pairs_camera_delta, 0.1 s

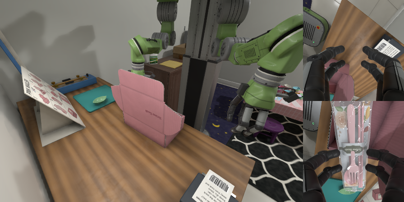R -75 -26 737, -6 88 48, -35 43 -83, 50, tips 18 -33 134, 18 33 134, -18 33 134, -18 -33 134. L 275 75 435, -11 83 55, -23 52 -82, 37, tips 18 26 146, 18 -27 146, -18 -27 147, -18 26 146. Base. Camera 1287, -1 -84 -54

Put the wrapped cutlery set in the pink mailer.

R: position x=+22 y=+10 z=-17 rotation rx=-0.9 ry=+3.6 rz=+1.8 grip=-15 thumb thumb_x=+0 thumb_y=+10 thumb_z=-3 index index_x=+0 index_y=-14 index_z=-5 middle middle_x=+0 middle_y=-14 middle_z=-4 ring ring_x=+0 ring_y=+14 ring_z=-5 | L: position x=+0 y=+0 z=+0 grip=+1 thumb thumb_x=+0 thumb_y=+0 thumb_z=+0 index index_x=+0 index_y=+0 index_z=+0 middle middle_x=+0 middle_y=+0 middle_z=+0 ring ring_x=+0 ring_y=+0 ring_z=+0 | base forward=+0 left=+0 turn_left=+0.0
